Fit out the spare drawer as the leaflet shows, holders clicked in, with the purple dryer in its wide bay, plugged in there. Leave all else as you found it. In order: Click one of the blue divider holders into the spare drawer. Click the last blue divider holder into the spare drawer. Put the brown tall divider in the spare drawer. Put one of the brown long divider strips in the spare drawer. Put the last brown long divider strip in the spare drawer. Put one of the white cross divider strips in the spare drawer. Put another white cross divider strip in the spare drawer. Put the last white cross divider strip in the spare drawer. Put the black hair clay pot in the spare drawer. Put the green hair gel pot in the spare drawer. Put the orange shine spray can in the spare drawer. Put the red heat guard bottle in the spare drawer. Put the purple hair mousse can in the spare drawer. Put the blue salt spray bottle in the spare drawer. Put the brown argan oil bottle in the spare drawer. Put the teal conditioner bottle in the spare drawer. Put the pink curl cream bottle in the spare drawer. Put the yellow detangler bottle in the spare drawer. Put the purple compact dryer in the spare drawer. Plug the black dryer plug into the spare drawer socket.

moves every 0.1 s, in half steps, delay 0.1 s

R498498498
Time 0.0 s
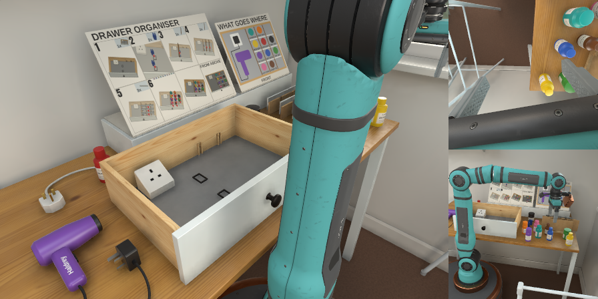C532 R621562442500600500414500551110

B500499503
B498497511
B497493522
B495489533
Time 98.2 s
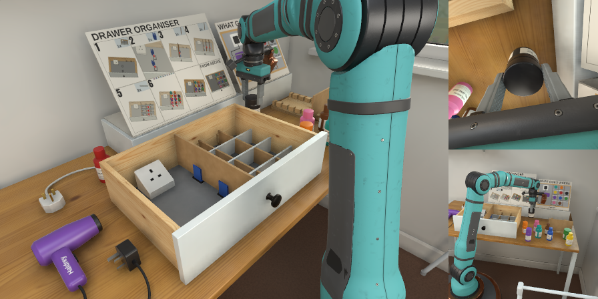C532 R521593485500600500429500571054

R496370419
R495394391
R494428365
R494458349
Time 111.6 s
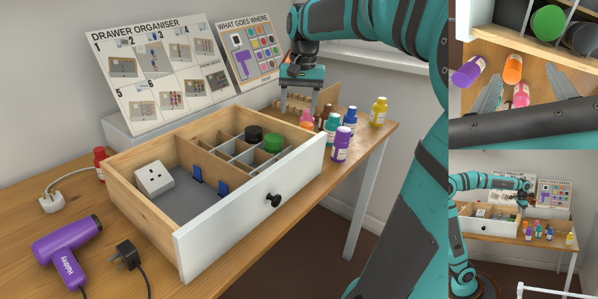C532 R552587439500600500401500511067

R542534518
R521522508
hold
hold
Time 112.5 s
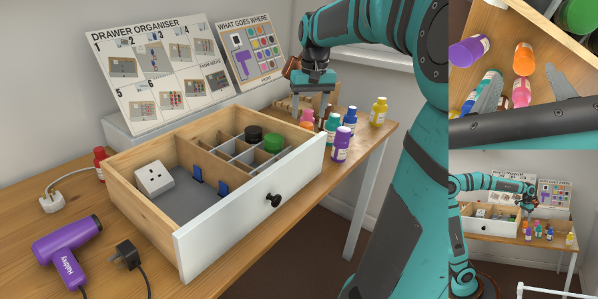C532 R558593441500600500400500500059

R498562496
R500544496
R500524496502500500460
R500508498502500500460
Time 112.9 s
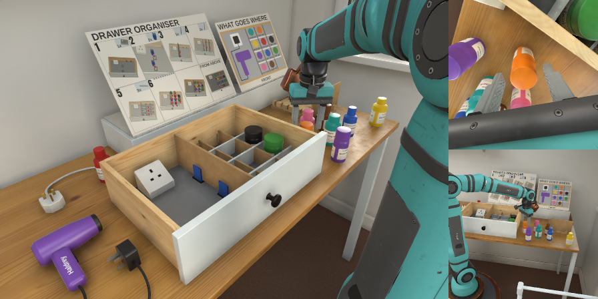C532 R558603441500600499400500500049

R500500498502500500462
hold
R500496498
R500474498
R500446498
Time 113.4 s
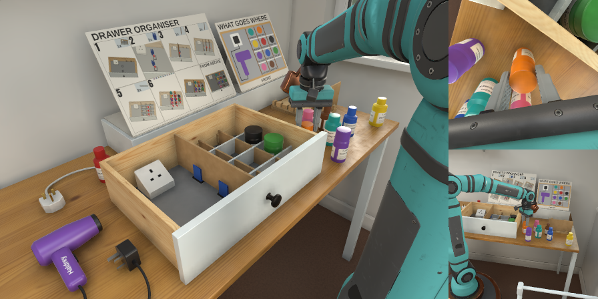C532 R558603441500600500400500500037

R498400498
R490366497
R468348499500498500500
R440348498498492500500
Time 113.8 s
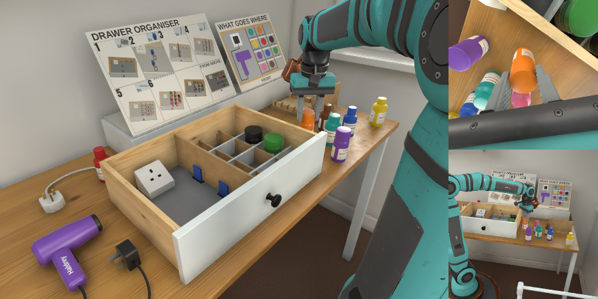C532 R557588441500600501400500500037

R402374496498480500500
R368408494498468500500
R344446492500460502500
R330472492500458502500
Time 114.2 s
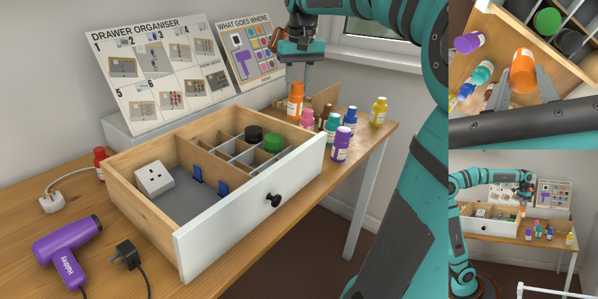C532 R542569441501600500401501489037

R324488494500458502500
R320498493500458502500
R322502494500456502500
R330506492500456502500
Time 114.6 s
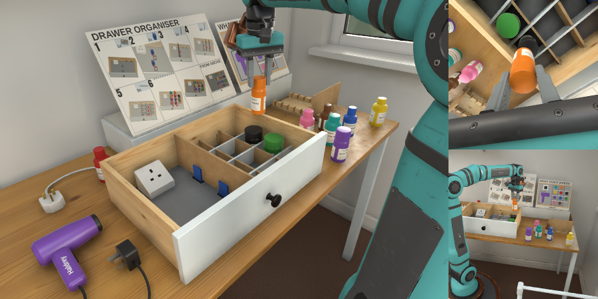C532 R515567441501600500406501467037

R358514493500466502500
R394518493
R436518495
R468510497
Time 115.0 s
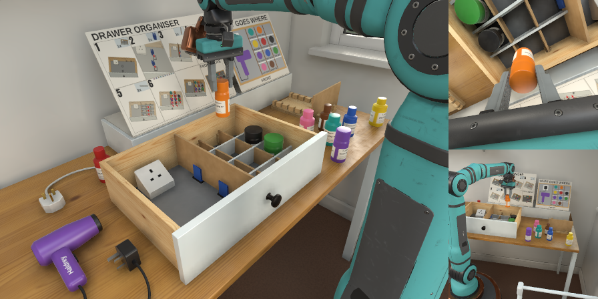C532 R493569440501600500413501451037

hold
hold
hold
hold
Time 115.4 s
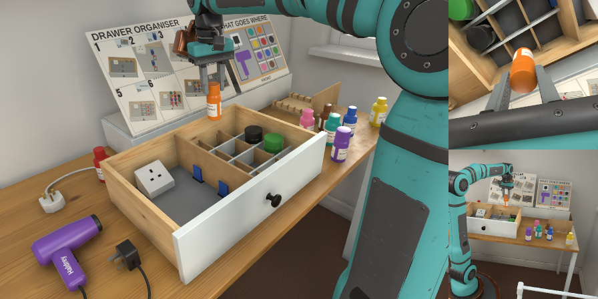C532 R491570440500600500413500451037

R500524498
R500552500
R500592500
R500616500
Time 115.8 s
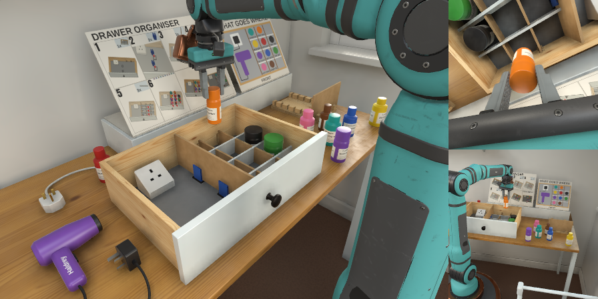C532 R490577440500600500413500451037

R502624500
R502614498
R502590498
R502564498
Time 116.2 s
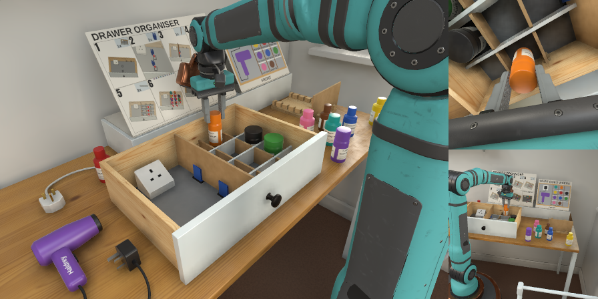C532 R491596440500600500413500451037

R502536498
R500516498500500500510
hold
R500502498
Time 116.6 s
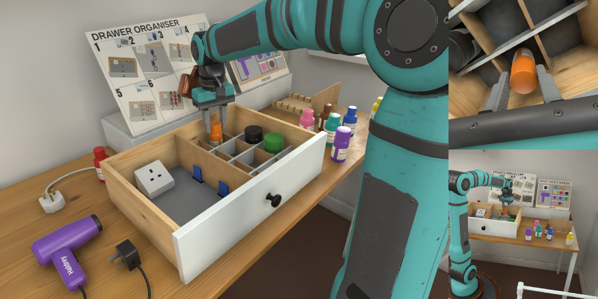C532 R491600440500600500413500451047

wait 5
R502496498
hold
hold
R502474498
R502448498
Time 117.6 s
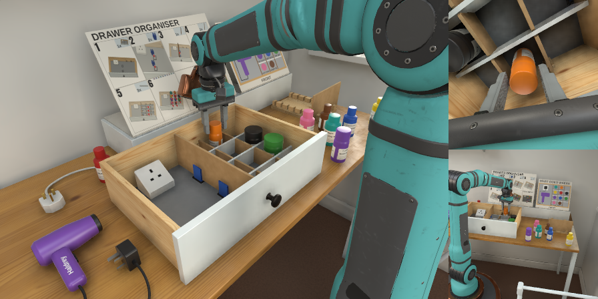C532 R491600440500600500413500451047

R500406498
R494376495
R475358489
R450358481500500500503
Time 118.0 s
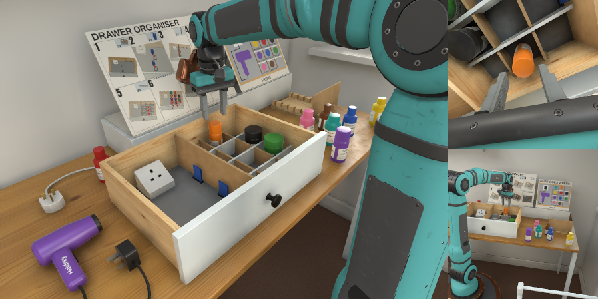C532 R490583440500600500413500451047

R415380467
R386410456
R363446448
R351472442500500500503
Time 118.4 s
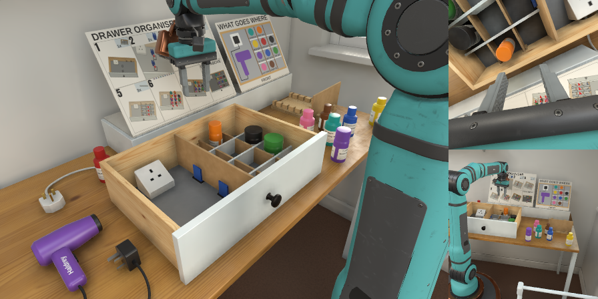C532 R474567434501600500413501451050

R345488440
R344496438
R344498438
R343498440498500502504
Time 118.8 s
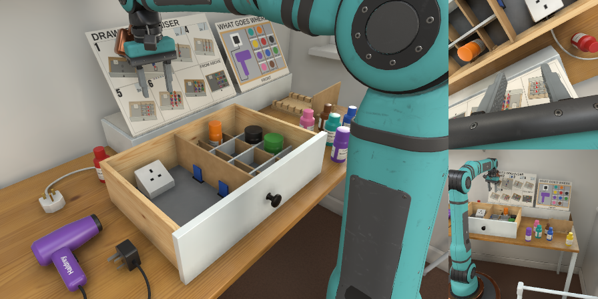C532 R450566426501600501413501451053

R341502439
R345508440
R359534445
R380564453
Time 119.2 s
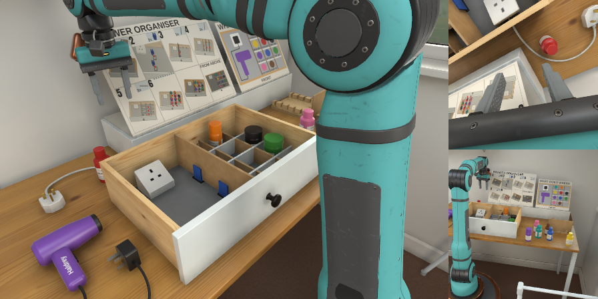C532 R425567417501600500413501450057

R417598467500500502500
R452618479
R479614490
R492592495
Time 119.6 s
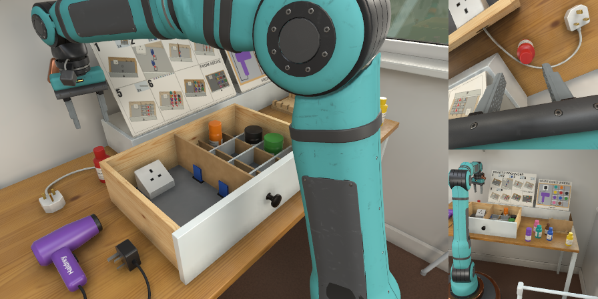C532 R414584413501600500413501450057

R500556498
R502528498
hold
hold
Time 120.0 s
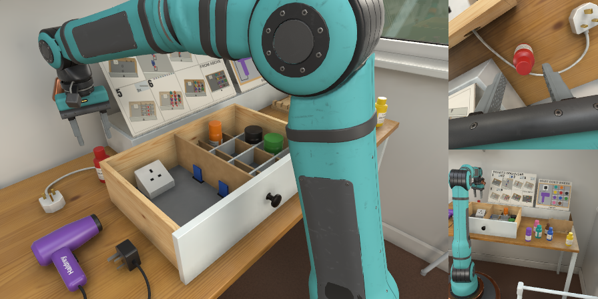C532 R414591413500600500413500450057

hold
hold
R500520502500500500494
R500542504
R500560504
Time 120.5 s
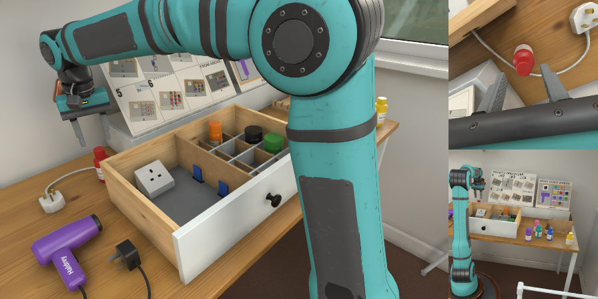C532 R414594413500600500413500450051

R500562502
R502544500
R502524500500500502460
R502508498500500500460
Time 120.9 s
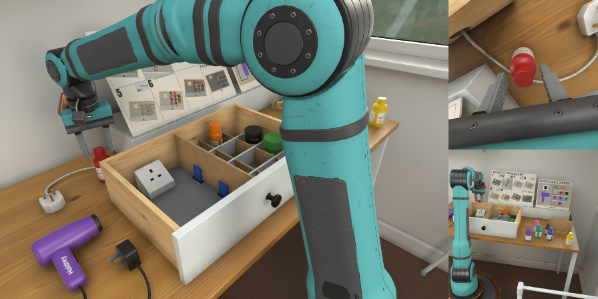C532 R414602414500600500413500450030

R502500498500500500470
hold
R502496498
R502476498
R504450498
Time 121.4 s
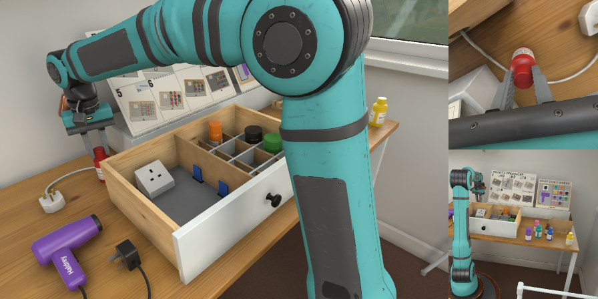C532 R414602414500600500413500450027

R512408499
R524376502
R546358507
R571360509
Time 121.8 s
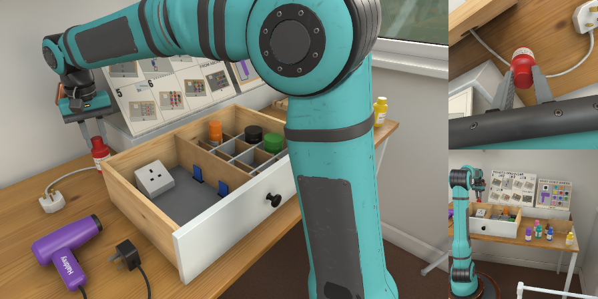C532 R416589414500600500413500450027

R603378513
R627402517
R647430521
R657454522
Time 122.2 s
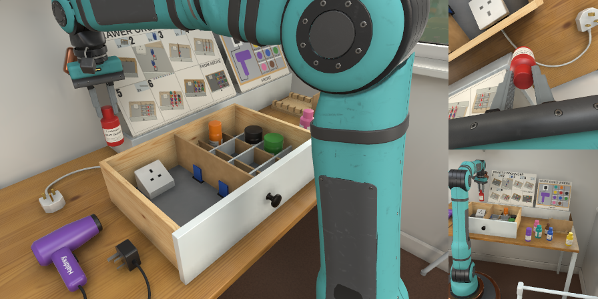C532 R431570416500600500413500450027

R665476523
R666488523
R668494523
R668498523
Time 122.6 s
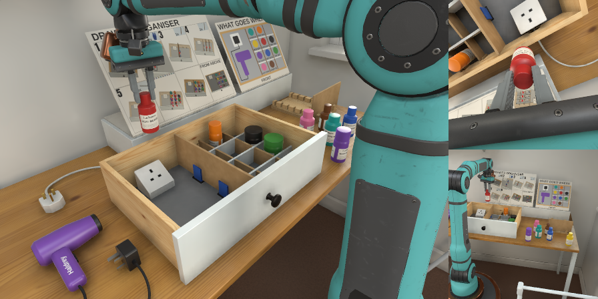C532 R456566420500600499413499450027

R670500524
R668502523
R665504523
R657506522
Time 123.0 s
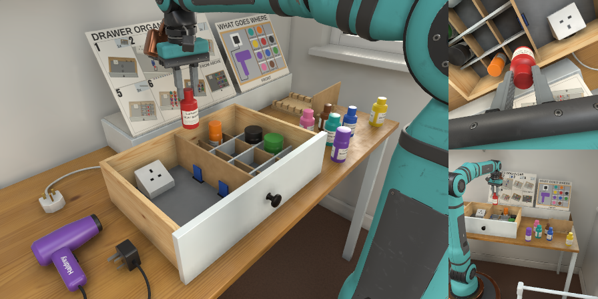C532 R482566423500600499413499450027

R629512519
R597516514
R559514508
R530508503
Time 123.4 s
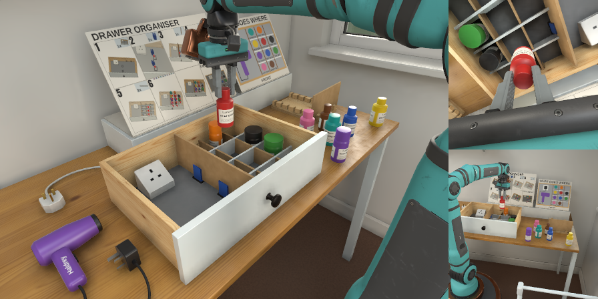C532 R502568426500600499413499451027

hold
hold
hold
hold
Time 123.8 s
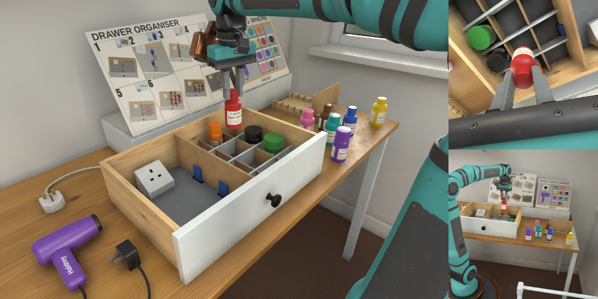C532 R504569427500600500413500450027

R502524498
R502552500
R500592500
R500616500
R500622498
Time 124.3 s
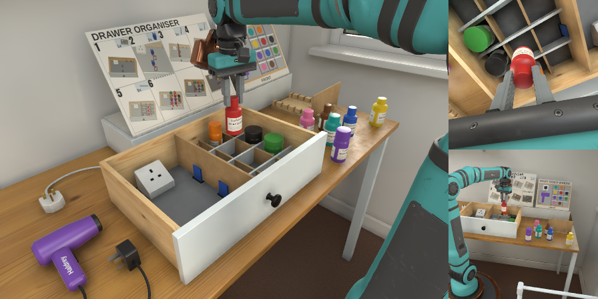C532 R504578427500600499413500450027

R502612496
R502588496
R502564498
R500536498
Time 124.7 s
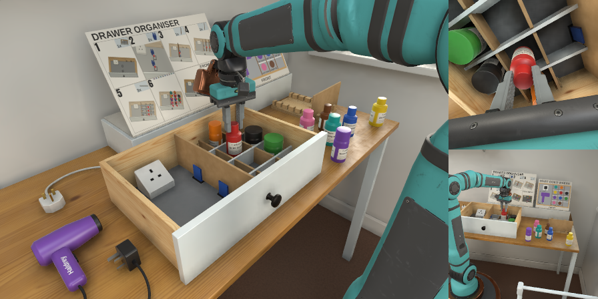C532 R504596427500600499413500450027

R500518498502500500510
hold
hold
hold
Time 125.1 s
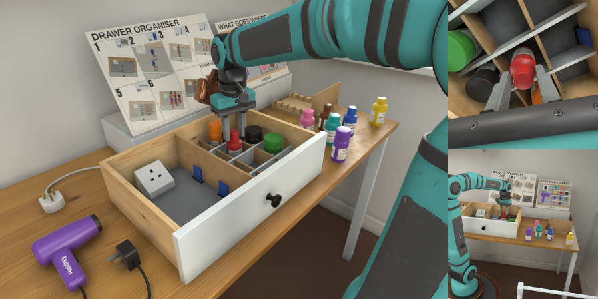C532 R504600427500600500413500450037

hold
hold
R504474498
R512452499500500500504
R544430501500506500500
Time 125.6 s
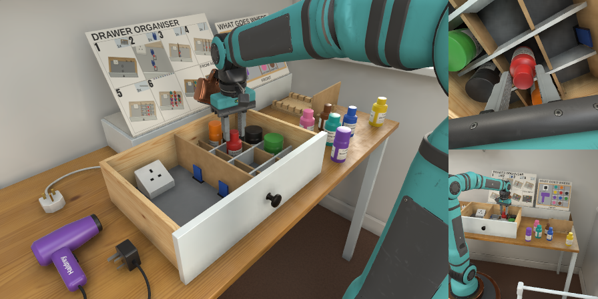C532 R504597427500600500413500450040

R582422502500514500508
R620434506500522500500
R644456509500530500505
R658478508500532500500
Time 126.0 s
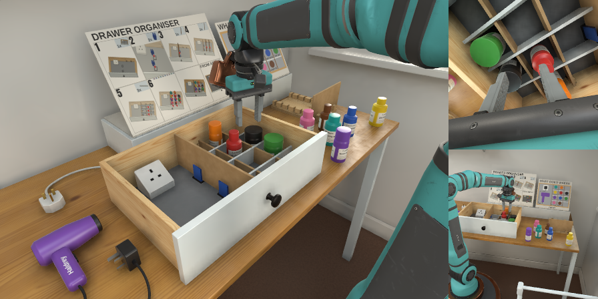C532 R520587428500600500409500459053

R664490509500534500506
R666496507500534498500
R668498507500532498506
R668498507500532498500
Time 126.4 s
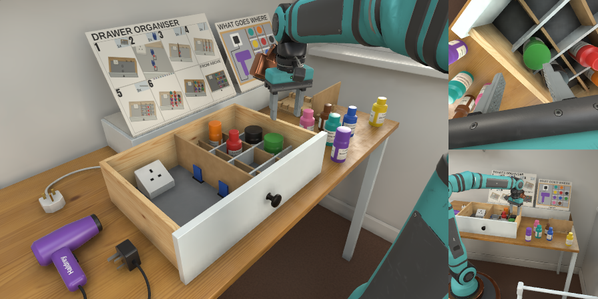C532 R545586429499600500403499477065

R668500509500532498506
R664506509500534498500
R654516508500532496500
R620530504500524496500
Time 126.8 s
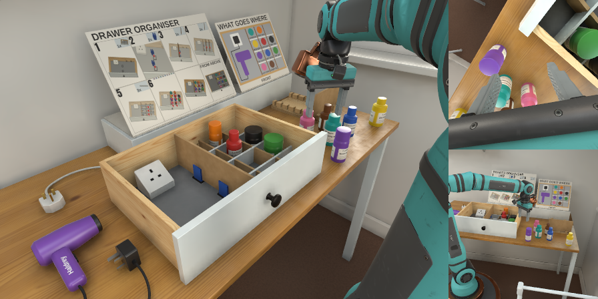C532 R571586431499600500400499494071

R582538502
R544532501
R520520500
hold
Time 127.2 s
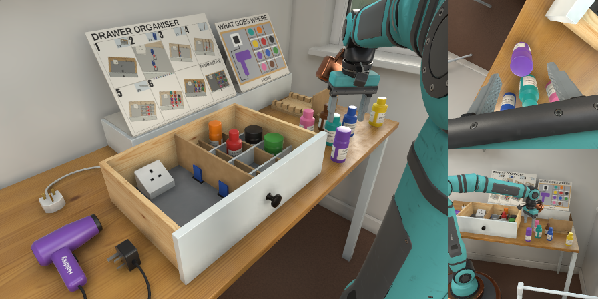C532 R581591431500600500400500500071

hold
R500500498500500500500
hold
R500502498500500500492
R500520496
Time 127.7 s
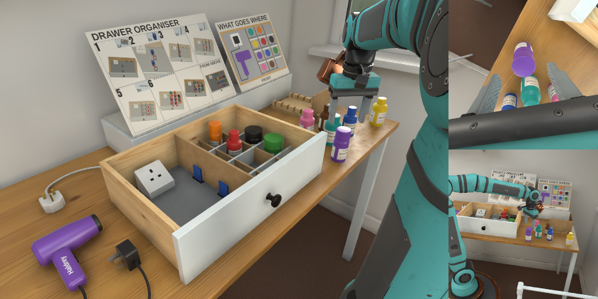C532 R581592431500600500400500500071

R500542496
R498558496
R500562498
R498546498
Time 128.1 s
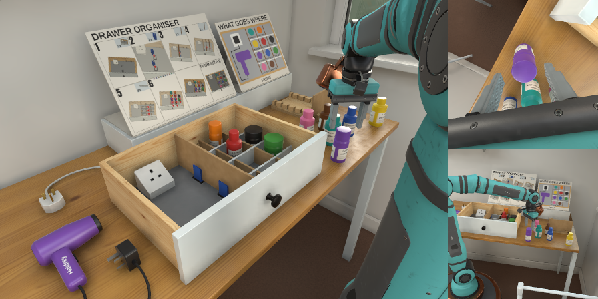C532 R581598431500600500400500500063

R500524498500500500460
R500508498500500500460
R500500498500500500460
R500500498500500500460
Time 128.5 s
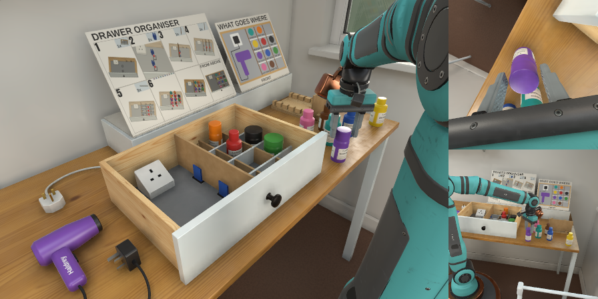C532 R581603431500600500400500500039

R498496498
R498476498
R498450498
R498410498
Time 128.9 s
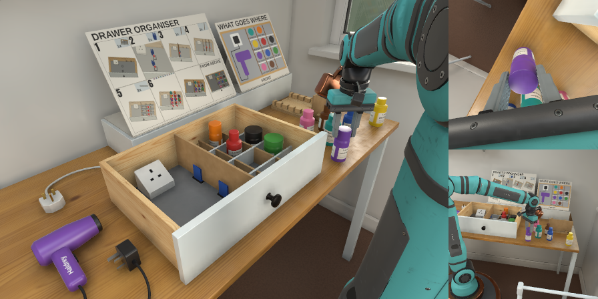C532 R581601431500600500400500500039

R496378496
R481358490
R462352482500502500500
R429372469500506500500
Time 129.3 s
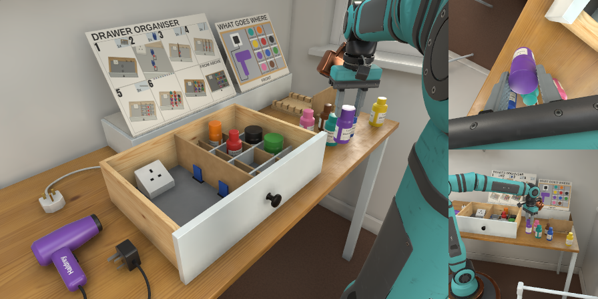C532 R579581430500600500400500500039

R400398455500512500500
R373432445500514500500
R360462437500514502500
R352482434500514502500
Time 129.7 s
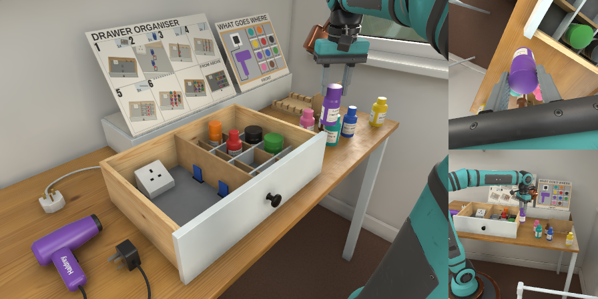C532 R562568423501600500400501507039

R348494434500516502500
R348496434500516502500
R348500434500516502500
R348500432500514502500
